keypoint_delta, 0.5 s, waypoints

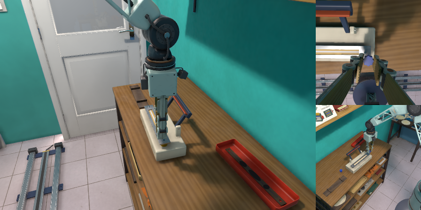R 3 481 624, 0 100 -1, 13 -1 -99, 26. Camera 613, -1 52 85, 100 2 0

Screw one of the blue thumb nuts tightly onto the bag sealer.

R497501509504499476498500528
